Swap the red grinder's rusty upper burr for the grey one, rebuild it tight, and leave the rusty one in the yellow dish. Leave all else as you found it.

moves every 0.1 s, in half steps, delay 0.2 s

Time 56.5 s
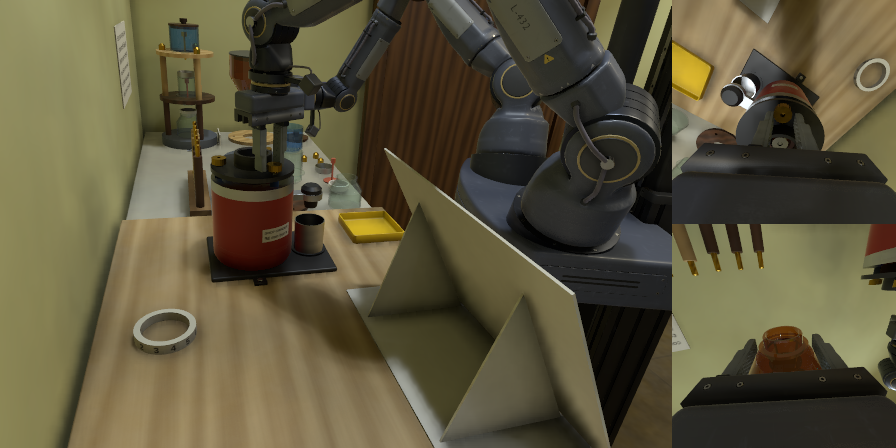C525 R457553522415500448552500415079e545484546 L476569449500600500431500428028e535474410

L535496460
L504496474
L469498503
L456500530
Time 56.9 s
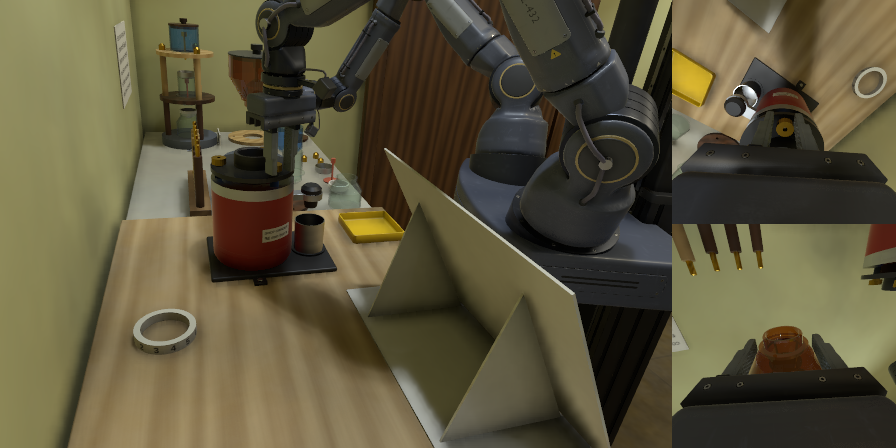C525 R457552521415500448552500415079e545484546 L482569444499600500431500428028e539470406

L470500538
L500500523
L536498495
L549496468
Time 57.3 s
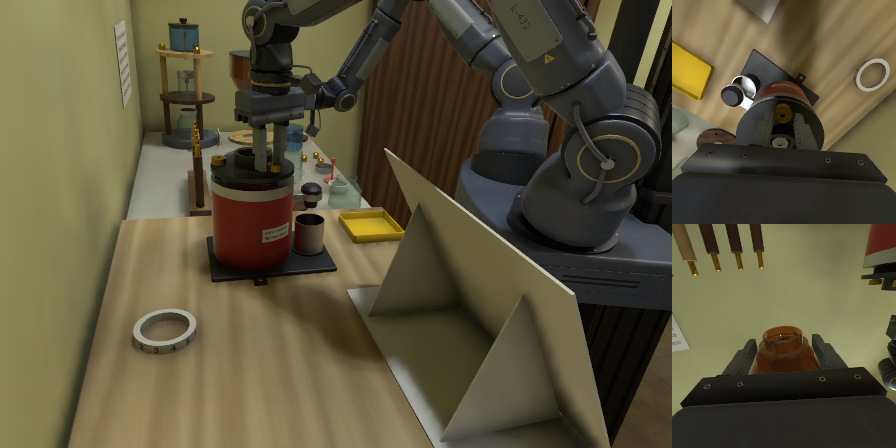C525 R457553522415500448552500415079e545484546 L476569449500600500431500428028e535474410

L534496462
L504498474
L467498502
L456500530
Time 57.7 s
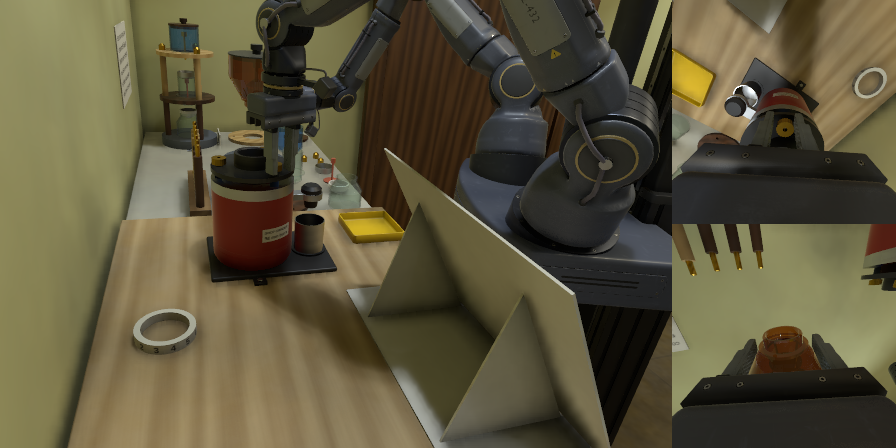C525 R458552522415500448552500415079e545484546 L482568444499600500431500428028e539470406

L470500538
L504500523
L539498494
L550496466
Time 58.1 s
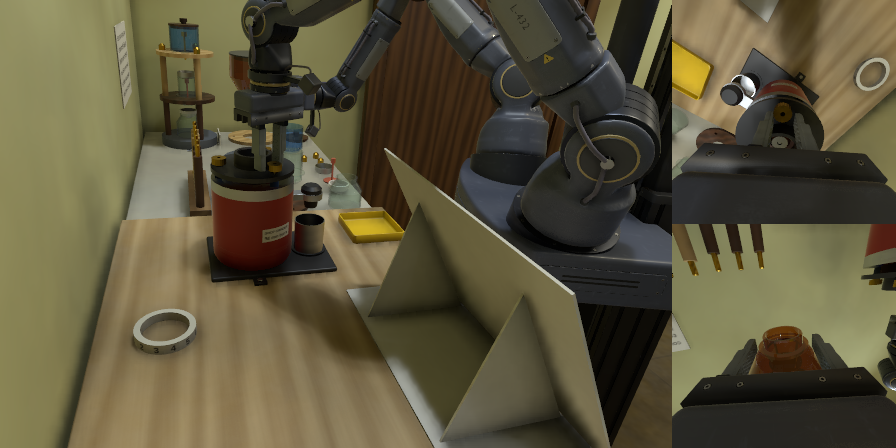C525 R457553522415500448552500415079e545484546 L476569449500600500431500428028e535474410

L532496463
L503496475
L484498498
L484500519
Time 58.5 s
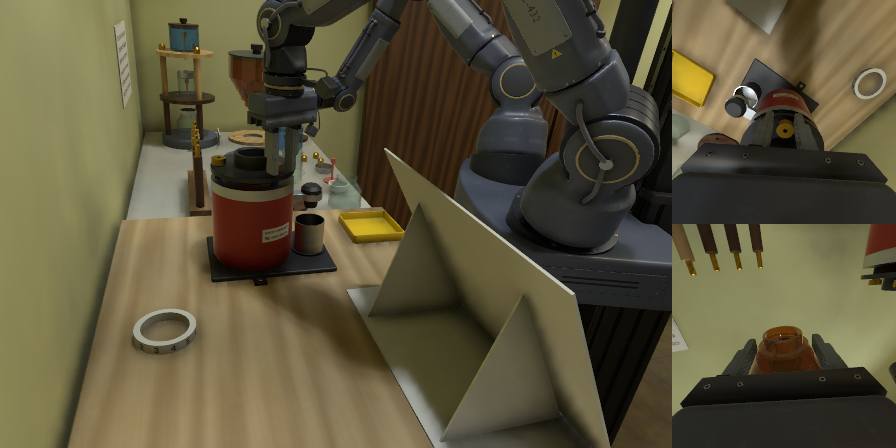C525 R457552521415500448552500415079e545484546 L483568444499600500431500428028e539470406

L490500520
hold
L503498499
L503498499500500500491
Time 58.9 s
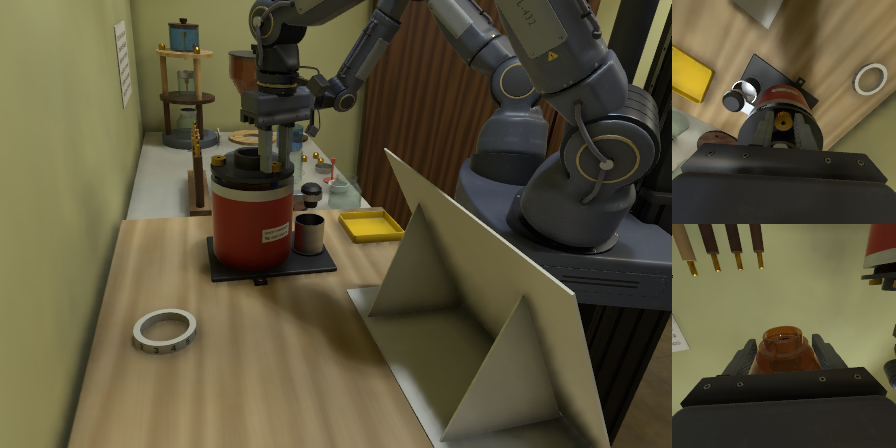C525 R457553522415500448552500415079e545484546 L479568446500600500431500428028e537472408

hold
hold
hold
L503498499500496500500
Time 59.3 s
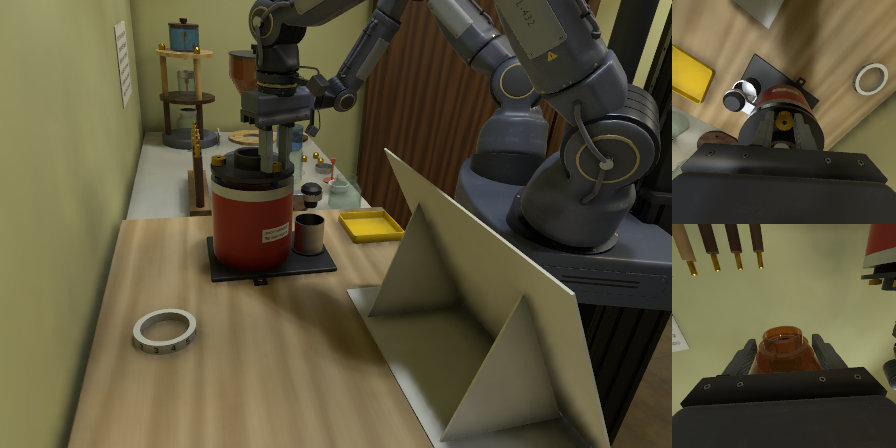C525 R457552522415500448552500415079e545484546 L479568446500600500431500428023e537472408

L503496499500484500500
L503492499502472501500
L501492498502478501500
hold
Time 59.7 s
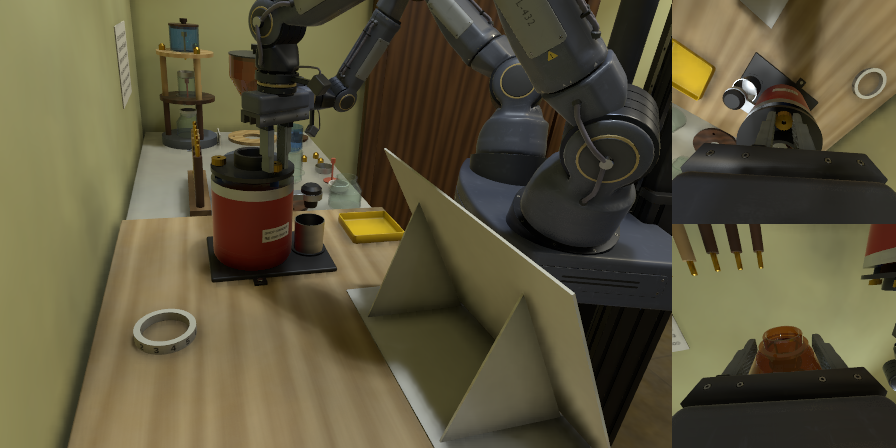C525 R457553522415500448552500415079e545484546 L479568446500600500437500423023e537472408

hold
L503500499
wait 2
L503480497
L503464493500498500500
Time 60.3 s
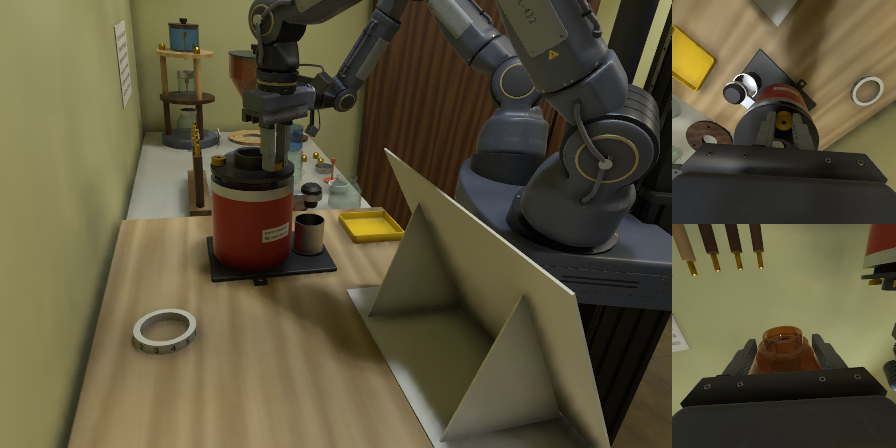C525 R457552522415500448552500415079e545484546 L479568447500600501442501419023e538471409

L507456471500488500500
L513464445500478500500
L520496422500468500500
L522532410500464500500
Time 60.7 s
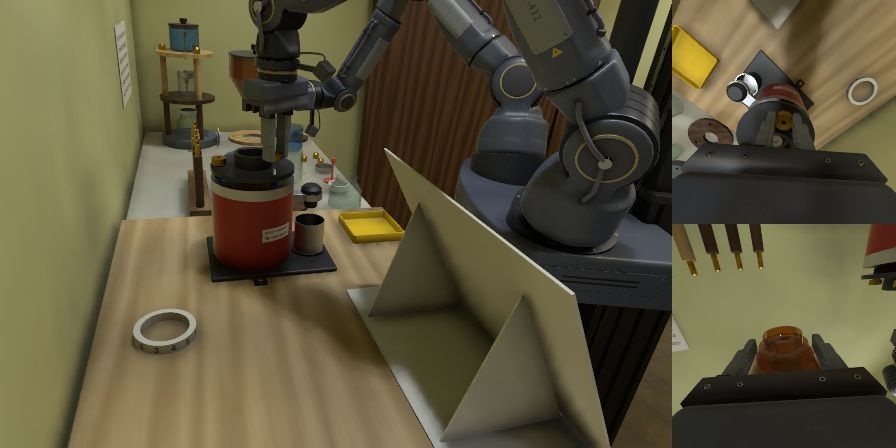C525 R457553522415500448552500415079e545484546 L480562445500600500444500417023e540469407

L521564414500466500500
L518580421500470500500
L518592426498470499500
L518592432500472500500
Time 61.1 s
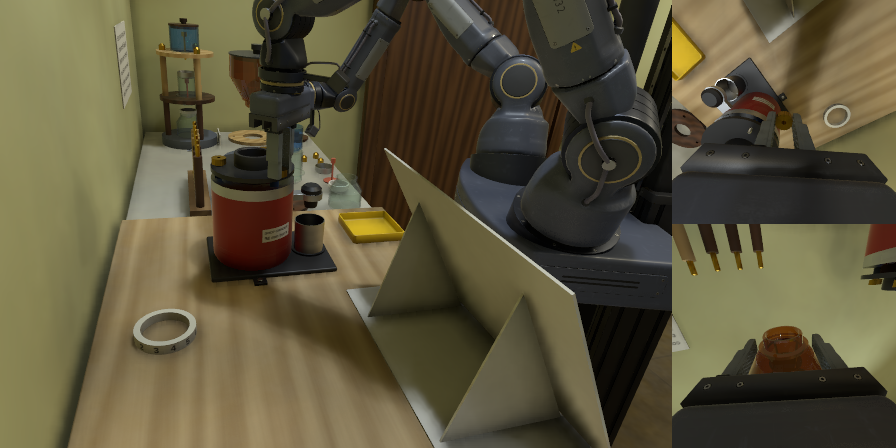C525 R457552522415500448552500415079e545484546 L483567428500600501465501406023e544466400

L514590447500478500500
L508584462500486500500
L505578481500492500500
L503566493
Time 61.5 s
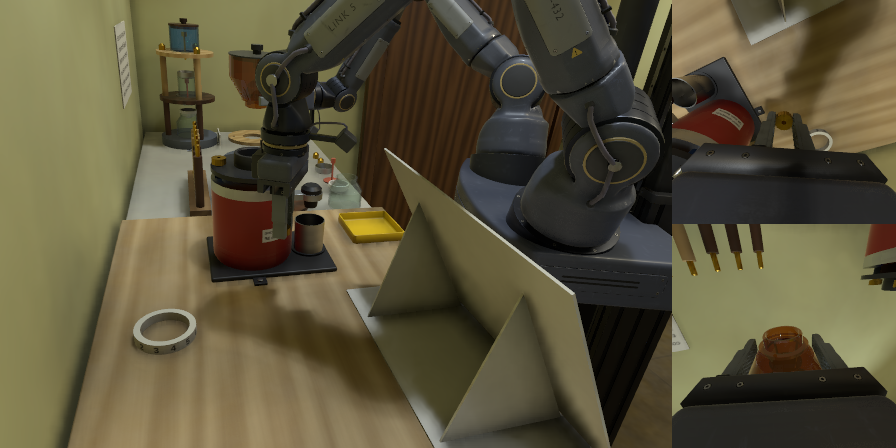C525 R457552522415500448552500415079e545484546 L486585415500600501484501401023e539471397

L503562499
L503560499
L502560501
L500558500
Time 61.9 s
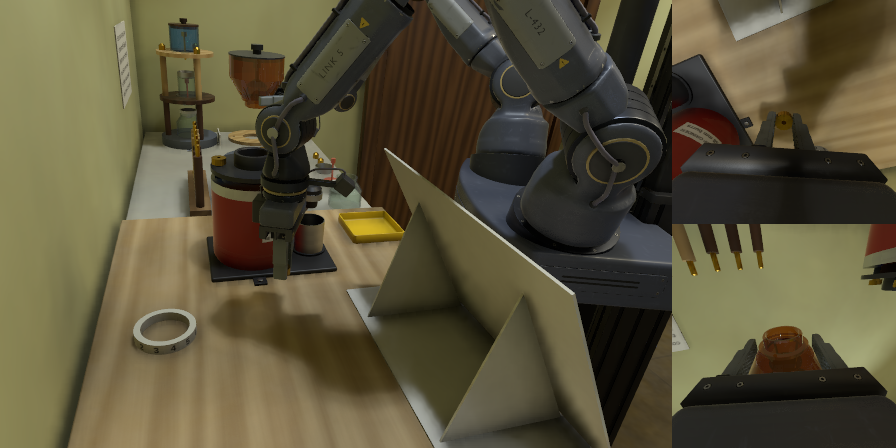C525 R457552522415500448552500415079e545484546 L487601412500600500487500401023e531478398

L500556500
L503550499499500502512
L503532499
hold
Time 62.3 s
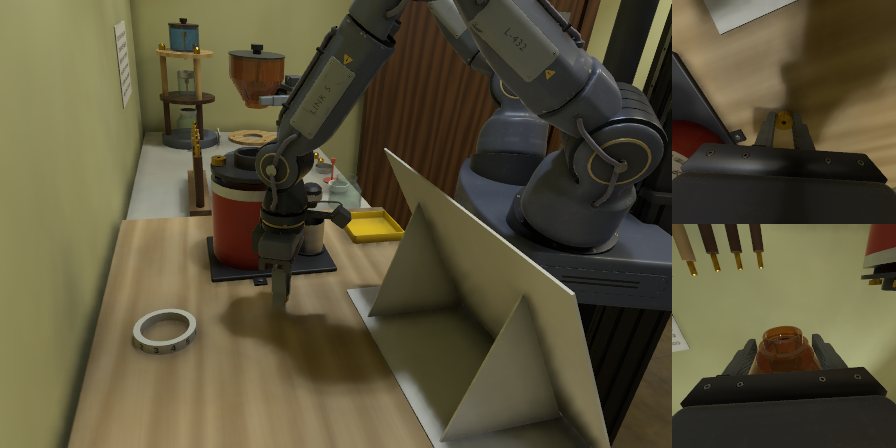C525 R457552522415500448552500415079e545484546 L487613412500600500487500401023e524487400

L500500500
hold
hold
hold
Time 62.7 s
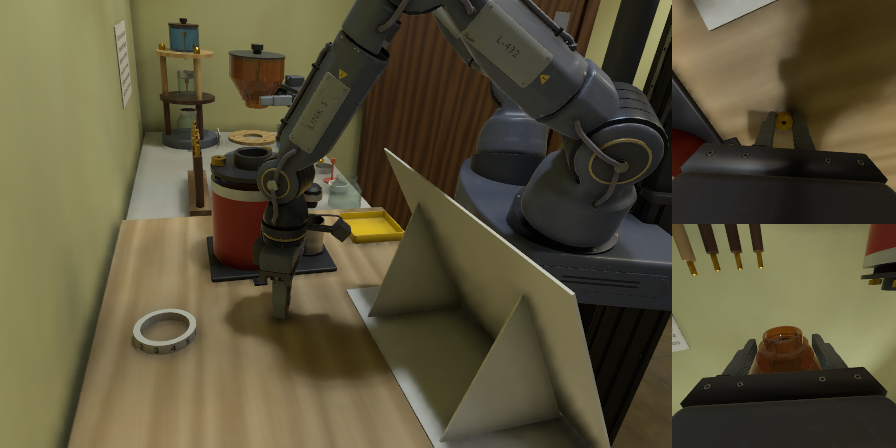C525 R457552522415500448552500415079e545484546 L487617412500600500487500401023e523489401

hold
hold
hold
L503474499
L503448499
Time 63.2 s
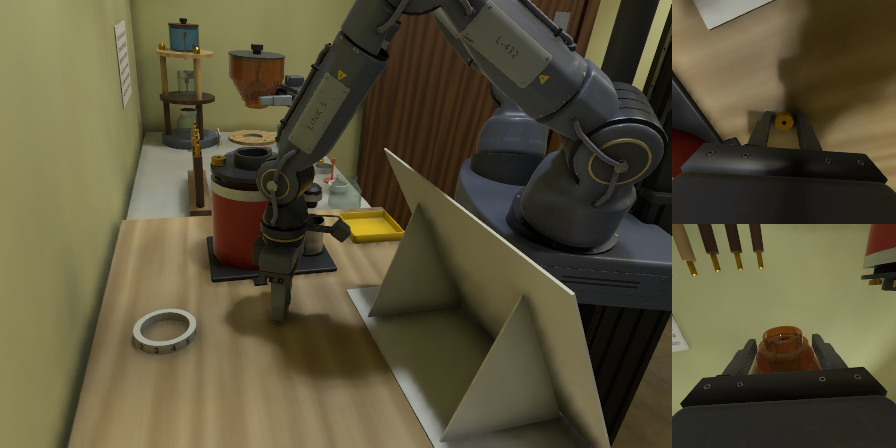C525 R457552522415500448552500415079e545484546 L487617412500600500487500401035e523489401

L502430501
L503430499
L501430498
L501430498
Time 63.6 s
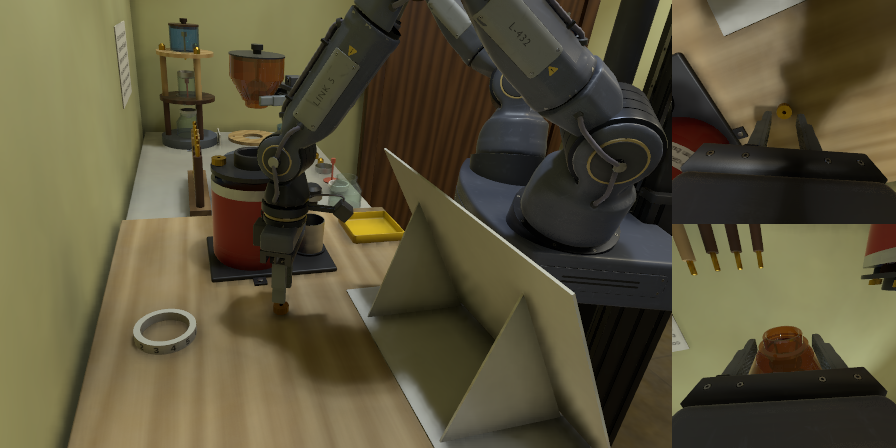C525 R457552522415500448552500415079e545484546 L487607412499600500487500401035e527483400

L502428501
L502422507501498498497
L498414523501492498497
L491408539500486500500
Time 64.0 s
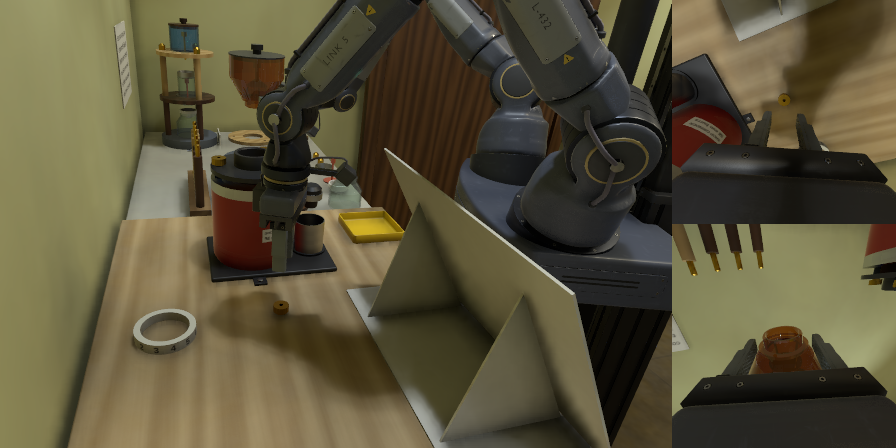C525 R457552522415500448552500415079e545484546 L487591413500600500487500401035e536473397

L488406553500482500500
L484408563500480500500
L484418569500476500500
L482428579500474500500
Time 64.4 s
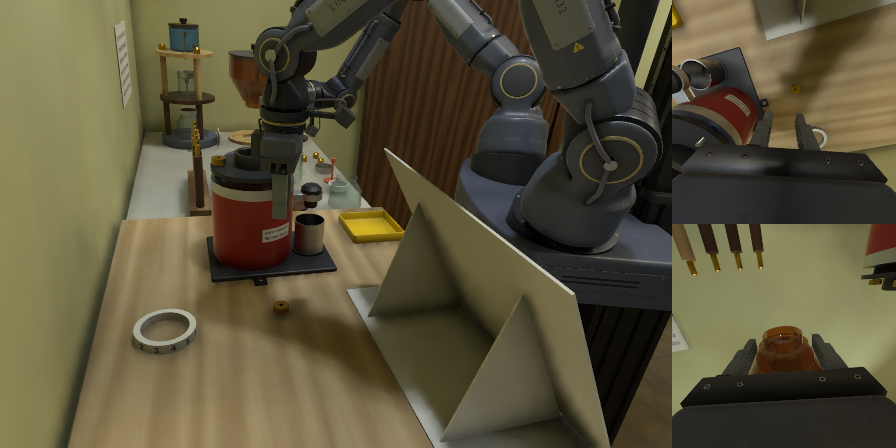C525 R457552522415500448552500415079e545484546 L485574421500600500497500400032e542467400

L479446593500470500500
L475468602500466500500
L473486608500464500500
L473496608502464501500
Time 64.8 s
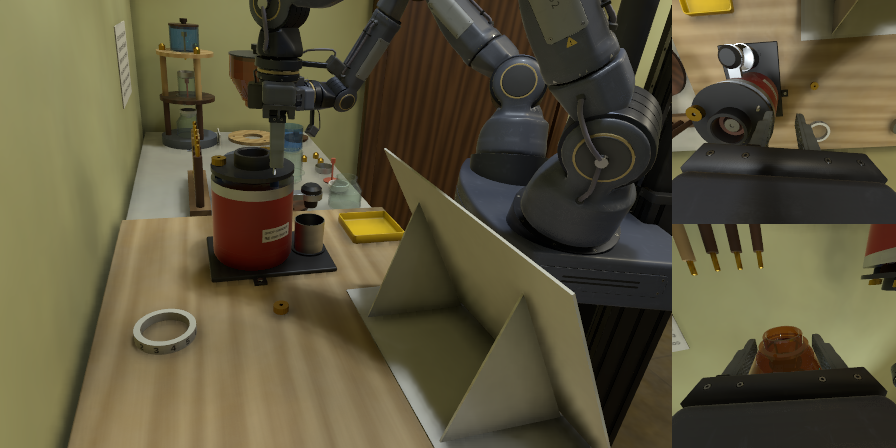C525 R457552522415500448552500415079e545484546 L480561438500600500517500401032e545466408

L475500608502464501500
L477500603500464500500
L481508587500470500500
L487516555502480501500
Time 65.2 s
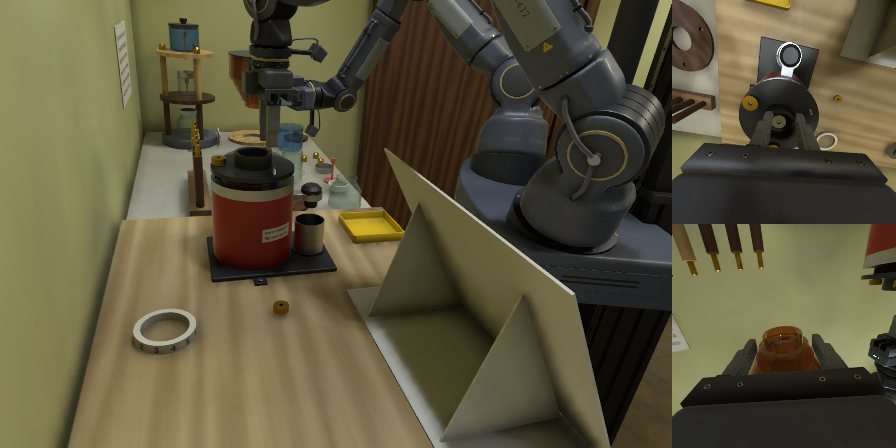C525 R457552522415500448552500415079e545484546 L474560461500600500541500409032e540472423

L494514528
hold
hold
hold
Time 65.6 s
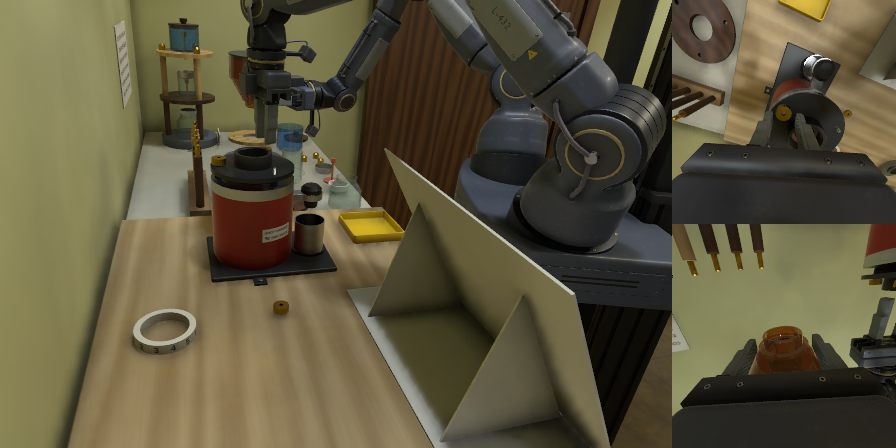C525 R457553522415500448552500415079e545484546 L472563472500600500552500415032e537479433

L501498496500500500500
L501500496
L501512496
L501526496
L501532496
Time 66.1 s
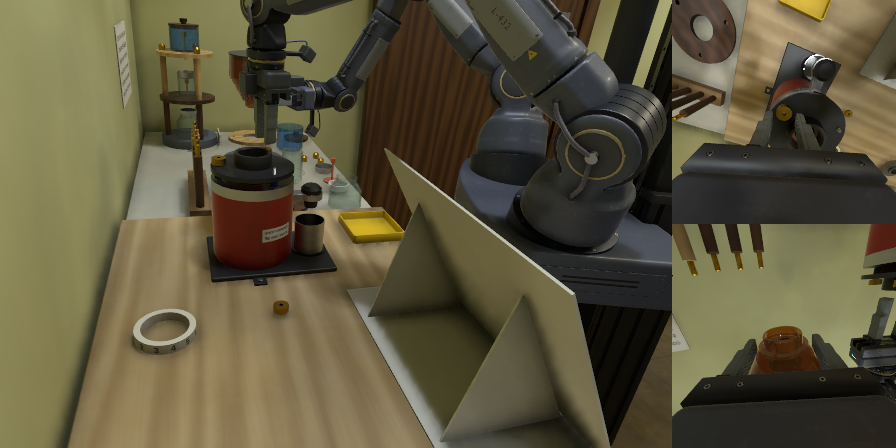C525 R457552522415500448552500415079e545484546 L472563471500600500552500415032e536479433

L503528497
L503516499
hold
hold
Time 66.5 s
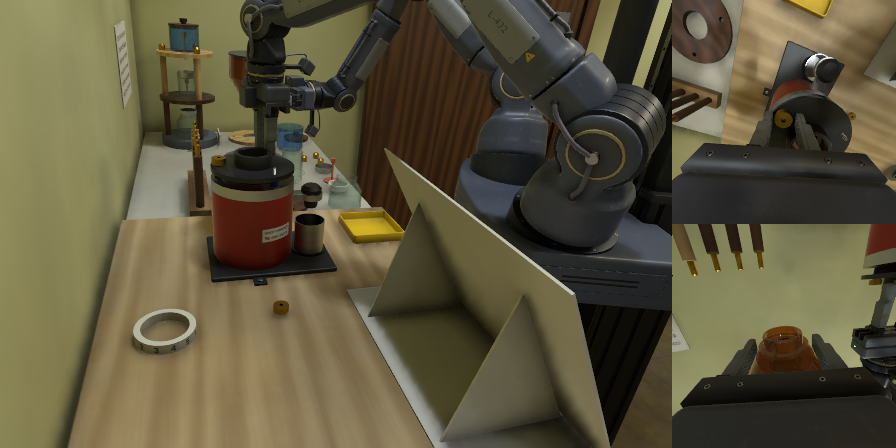C525 R457553522415500448552500415079e545484546 L472569471500600500552500415032e535481434

L503498497500500500483
hold
hold
hold
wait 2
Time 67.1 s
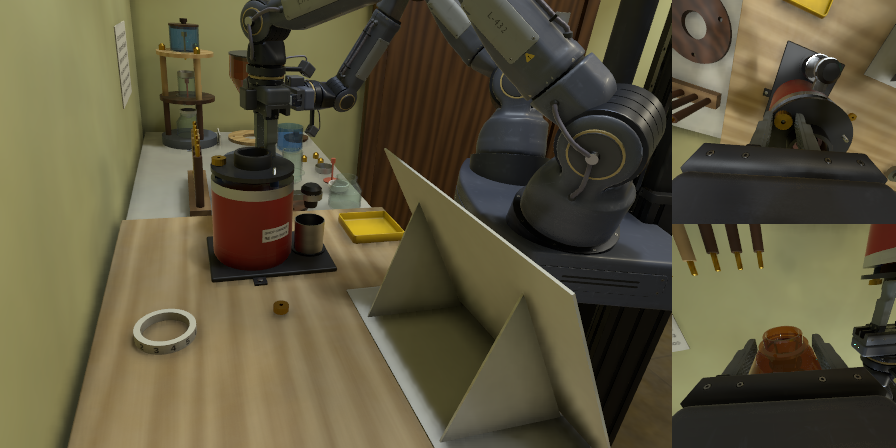C525 R457553522415500448552500415079e545484546 L472569471500600500552500415025e535481434

L501498496500492500500
L501498496500456500500
L501498496500416500500
L503498497500394500490
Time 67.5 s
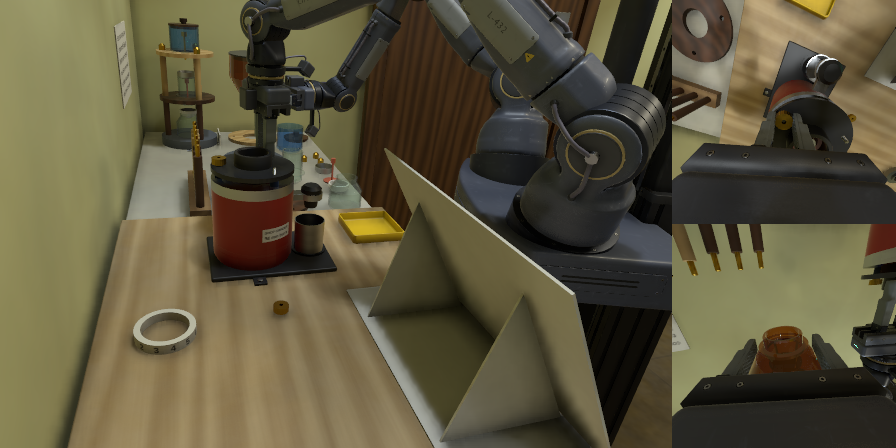C525 R457553522415500448552500415079e545484546 L472569471500600500556500417023e535481434

L503498497500396500510
L503498497500432500506
hold
hold
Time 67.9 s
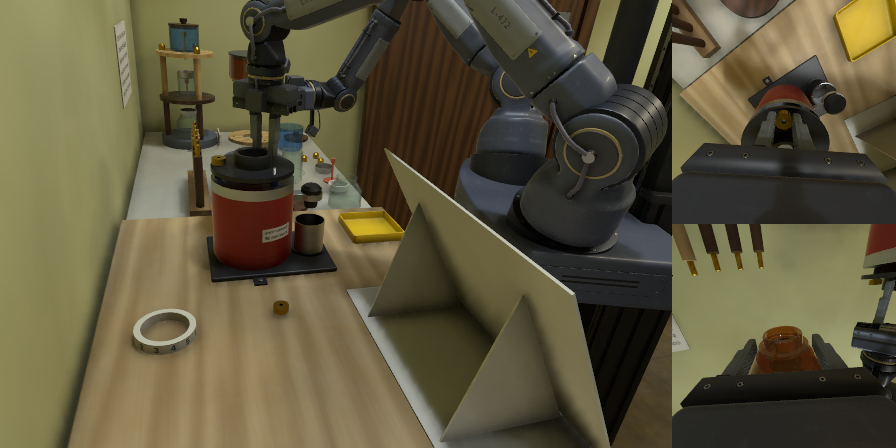C525 R457552522415500448552500415079e545484546 L472569471500600501597500475023e538481439

L501498496
L505498482
L505498470
L492498476
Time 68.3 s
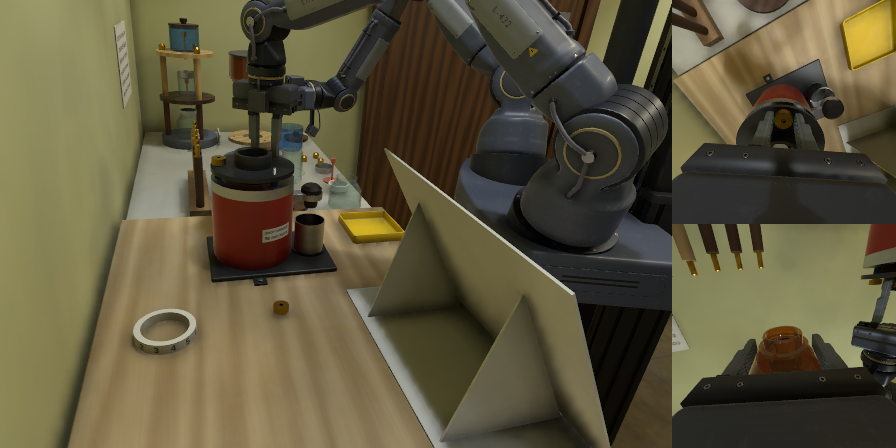C525 R457552522415500448552500415079e545484546 L472569471500600500597500477029e538481439

L484498496498500499500
L490498531
L508500552
L521498547
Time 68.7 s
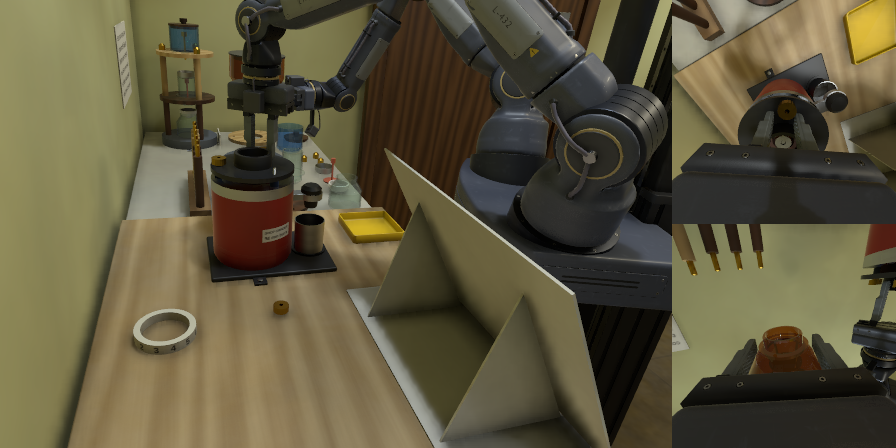C525 R457552522415500448552500415079e545484546 L470569468500600499597499477030e537481437

L524498516
L515498467
L496496443
L484498447
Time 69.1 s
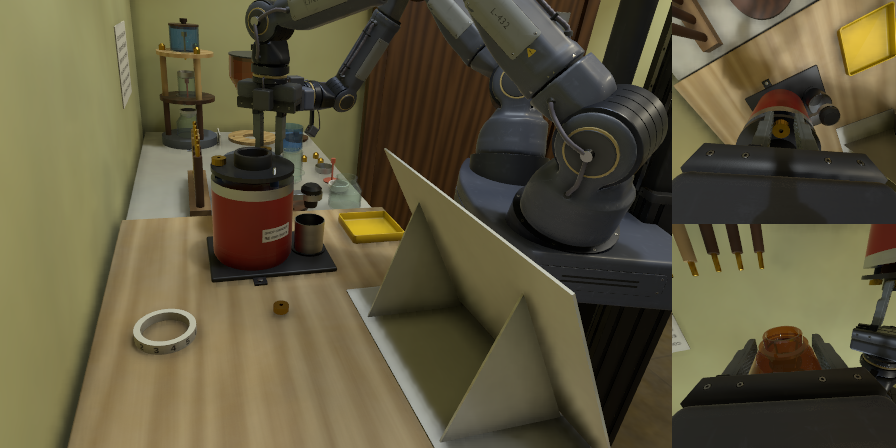C525 R457553522415500448552500415079e545484546 L473569475500600500597500476030e539482441

L481498482
L489498528
L507500554
L522500549
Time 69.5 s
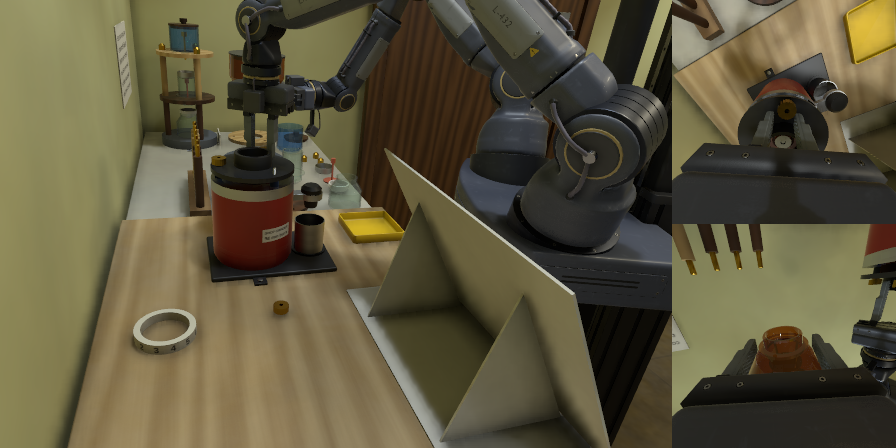C525 R458552521415500448552500415079e545484546 L470569468500600500597500477030e537481438

L524498516
L515498467
L497496441
L483498449
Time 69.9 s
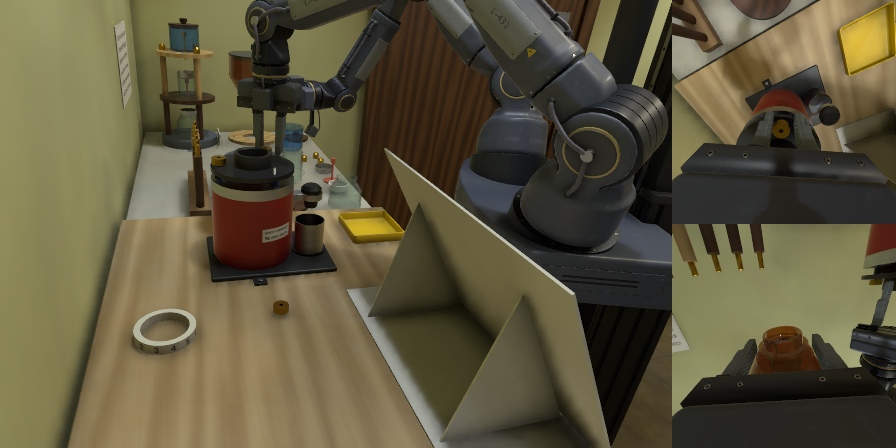C525 R457553522415500448552500415079e545484546 L473569475500600500597500476030e539482441

L481498482
L490498531
L507500554
L521500547
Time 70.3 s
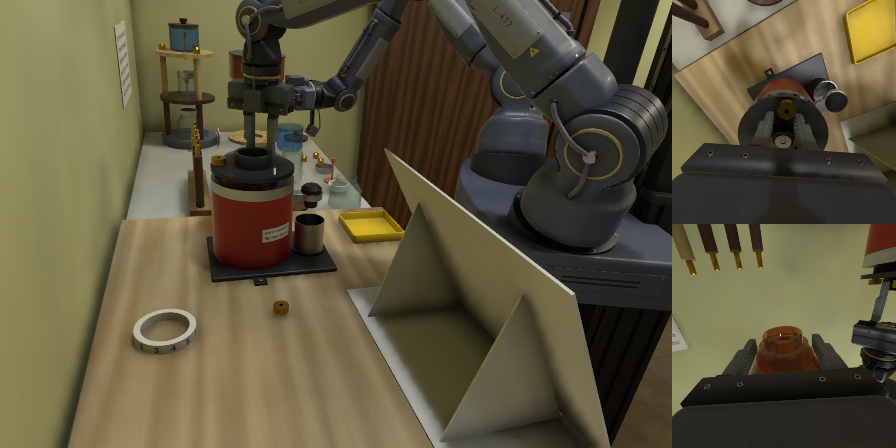C525 R458552522415500448552500415079e545484546 L470569468500600500597500477030e537481437

L525500514
L515498467
L496496443
L484496447
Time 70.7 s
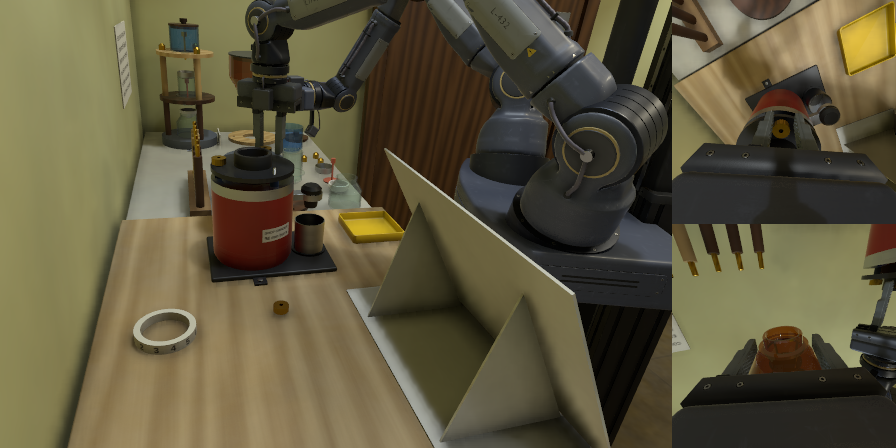C525 R457553522415500448552500415079e545484546 L473569475500600500597500476030e539482441

L481498482
L488498530
L507500554
L520500548
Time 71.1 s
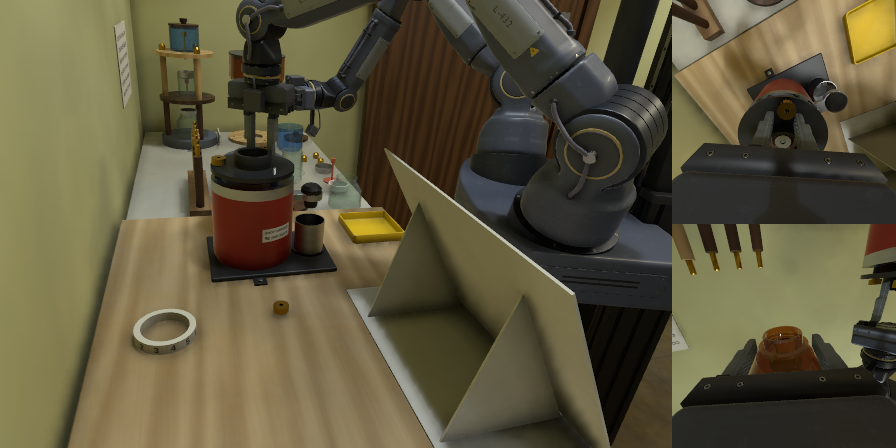C525 R458552521415500448552500415079e545484546 L470569468500600500597500477030e537481437

L523500513
L516498465
L497496441
L484496447
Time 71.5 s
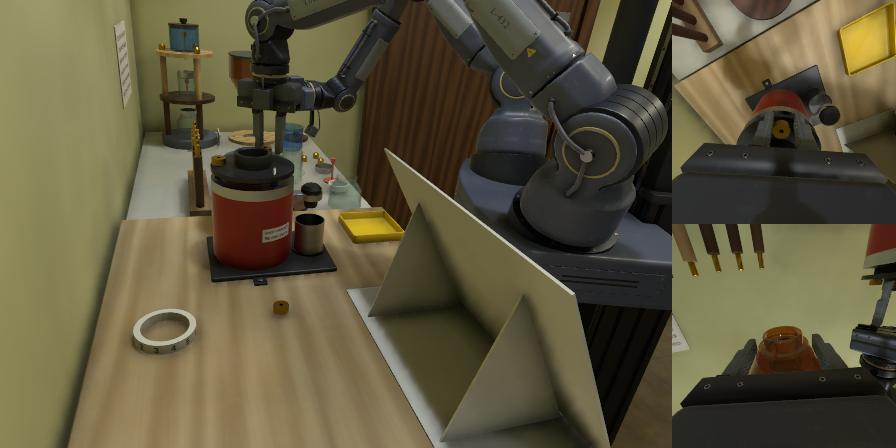C525 R457553522415500448552500415079e545484546 L473569475500600500597500476030e539482441

L481498482
L488498530
L507500554
L522498547
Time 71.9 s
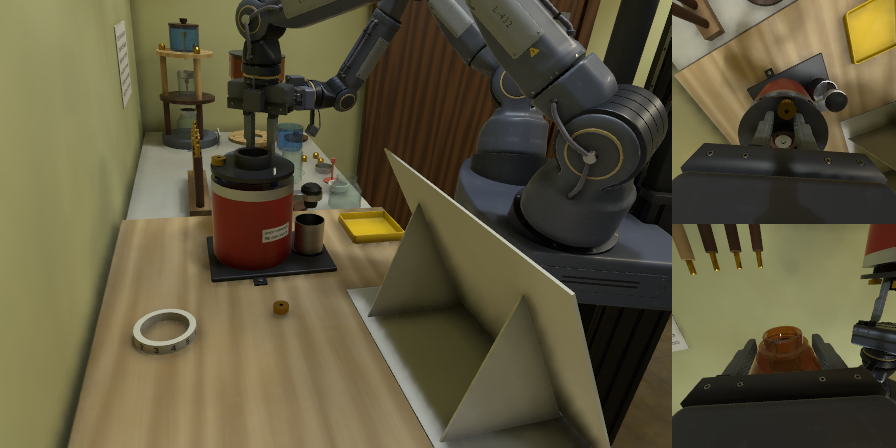C525 R458552521415500448552500415079e545484546 L470569468500600500597500477030e537481437

L523498518
L510498485
L492498471
L489498472
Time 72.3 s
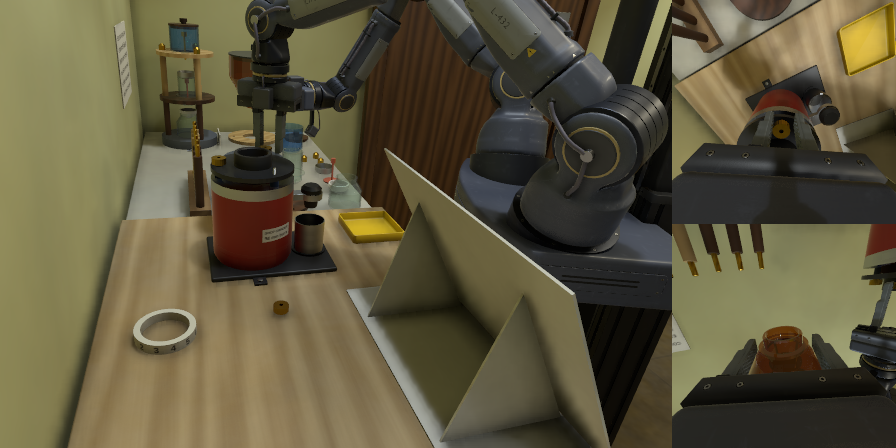C525 R457553522415500448552500415079e545484546 L473569475500600500597500476029e539481441

hold
hold
hold
L505498481
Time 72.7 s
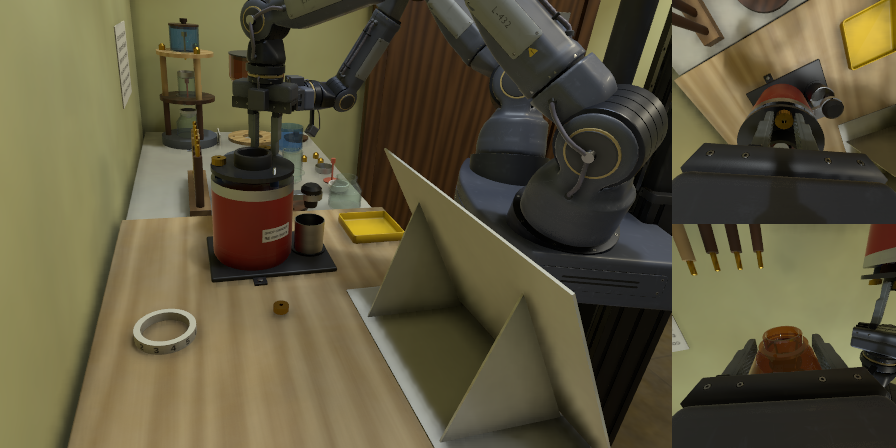C525 R457552522415500448552500415079e545484546 L472569471500600500597500477029e538481439

L507498466
L493498474
L484500496
L490498532
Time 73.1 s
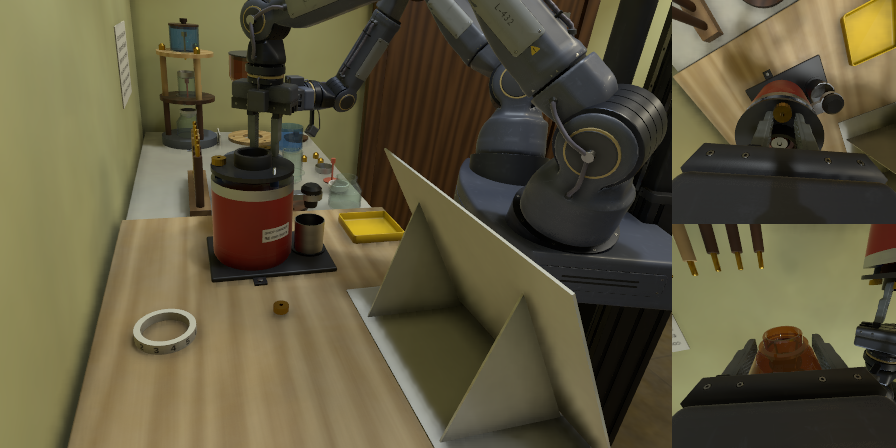C525 R457553522415500448552500415079e545484546 L471569467500600500597500477029e538480437

L507498554
L522498549
L525498514
L515498467
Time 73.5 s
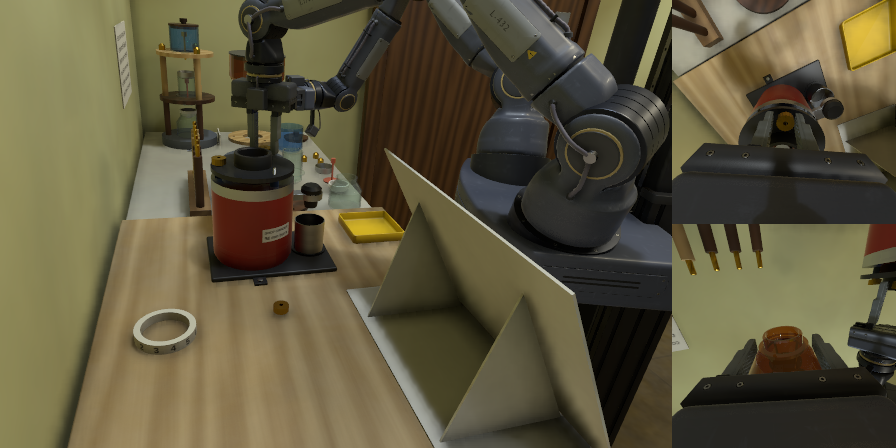C525 R458552521415500448552500415079e545484546 L472569474501600499597499477029e537483440

L496496443
L485498449
L480498484
L488498530
